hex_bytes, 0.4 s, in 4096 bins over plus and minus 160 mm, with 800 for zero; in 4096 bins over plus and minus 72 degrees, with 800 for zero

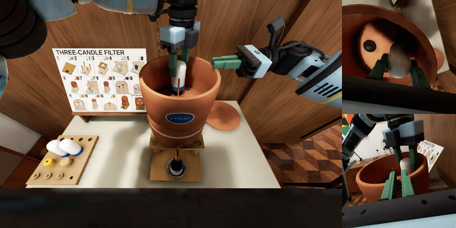R 136 169 334, -100 5 -2, -2 0 100, 12. L 25 200 355, -1 100 -1, 66 1 76, 47. Base. Head 0 51. Camera 556, 0 78 63, 100 0 0

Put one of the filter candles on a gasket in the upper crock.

800800800800800800E538028048A78017EC800AD1800800800800800
